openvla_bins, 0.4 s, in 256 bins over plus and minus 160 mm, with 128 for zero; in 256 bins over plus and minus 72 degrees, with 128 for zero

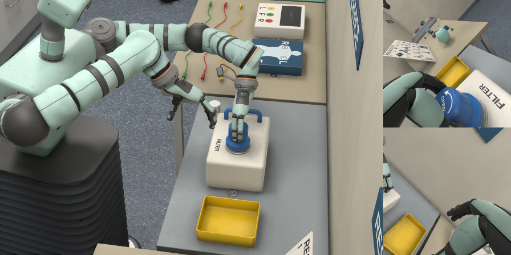R -1 -18 1289, 2 80 60, 97 12 -20, 81, tips 13 -10 103, 18 89 104, 3 90 105. L 128 7 1545, 2 79 61, 16 -60 78, 63, tips 12 -2 105, 18 -77 105, 4 -77 105. Base. Camera 1091, -2 -80 -60

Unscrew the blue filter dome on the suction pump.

128 128 128 128 128 128 255 128 128 128 128 128 128 128 128 128 128 128 128 129 186 172 158 128 122 128 128 134 128 128 134 128 128 128 128
